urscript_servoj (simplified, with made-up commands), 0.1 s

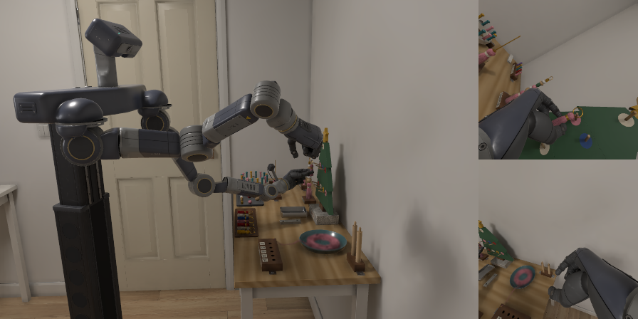R joints -26 88 58 59 -21 -98 -15, 652 -45 437, -14 55 -82, 97 25 1, 14, tips 15 26 124, 15 67 126, 7 43 75, -10 41 66, -22 39 59. L joints 21 35 20 38 20 33 67, 641 582 212, 95 22 22, 22 -97 0, 4, tips 15 -33 124, 16 -60 125, 6 -45 63, -10 -43 56, -22 -41 51. Torso joints 664. Base. Camera 720 -1040 664, -24 94 -24, 97 24 -2
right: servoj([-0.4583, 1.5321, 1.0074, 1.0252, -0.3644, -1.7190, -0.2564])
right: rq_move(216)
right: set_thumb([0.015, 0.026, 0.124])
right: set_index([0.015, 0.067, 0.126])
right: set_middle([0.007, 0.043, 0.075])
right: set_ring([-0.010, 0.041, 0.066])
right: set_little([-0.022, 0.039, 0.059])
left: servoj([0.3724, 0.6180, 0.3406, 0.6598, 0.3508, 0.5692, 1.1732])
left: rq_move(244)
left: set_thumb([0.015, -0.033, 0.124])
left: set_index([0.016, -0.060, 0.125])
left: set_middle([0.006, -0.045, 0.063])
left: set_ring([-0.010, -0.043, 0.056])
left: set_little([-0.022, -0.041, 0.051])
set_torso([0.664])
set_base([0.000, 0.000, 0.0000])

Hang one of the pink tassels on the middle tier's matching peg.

right: set_index([0.015, 0.068, 0.126])
right: set_middle([0.007, 0.044, 0.075])
right: set_little([-0.021, 0.039, 0.060])
left: servoj([0.4117, 0.6683, 0.2953, 0.5553, 0.3158, 0.6072, 1.2256])
left: rq_move(255)
left: set_thumb([0.016, -0.043, 0.121])
left: set_index([0.017, -0.052, 0.122])
left: set_little([-0.021, -0.041, 0.051])
set_base([0.000, 0.000, -0.0002])
